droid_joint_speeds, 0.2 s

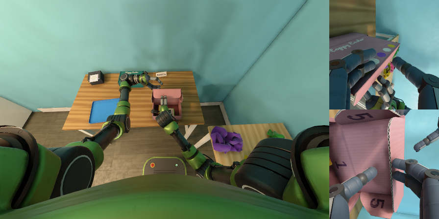R joints -40 -5 115 -23 -80 37, 545 7 191, 98 3 -21, 21 0 98, 24, tips 0 -20 142, 12 21 144, -12 21 144. L joints 5 32 58 104 -98 93, 642 37 236, -6 -90 -44, -2 -44 90, 26, tips 0 22 145, 12 -21 146, -12 -21 147. Torso joints 639. Base. Head 0 61. Camera 99 1 848, 49 0 -87, 0 -100 0

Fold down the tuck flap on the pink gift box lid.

[-0.02, -0.14, 0.59, 0.33, -0.41, 0.15, 0.71, 0.000, -0.005, 0.009, 0.000, 0.015, 0.008, 0.000, 0.004, 0.008, 0.02, 0.00, 0.09, -0.12, 0.05, 0.12, 0.77, 0.000, 0.009, 0.000, 0.000, -0.011, 0.000, 0.000, -0.010, -0.005, 0.000, 0.000, 0.000, 0.00, 0.00, 0.00]
